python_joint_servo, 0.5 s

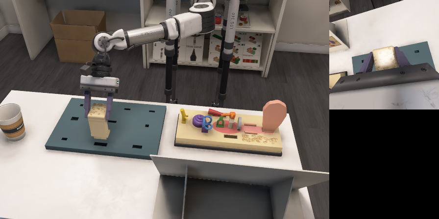R joints -7 99 95 68 114 71 -67, 942 -290 146, 62 0 -79, 0 -100 0, 56. Torso joints 521. Base. Camera 1654 15 813, -75 -10 -65, -13 99 0
arm.servo_j([-0.118, 1.729, 1.665, 1.185, 1.992, 1.240, -1.169])
arm.gripper.move(0.056)
torso.move(0.521)
base.move(0.000, 0.000, 0.000)

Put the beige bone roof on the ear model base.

arm.servo_j([-0.377, 1.826, 1.570, 1.410, 1.906, 1.286, -1.114])
arm.gripper.move(0.046)
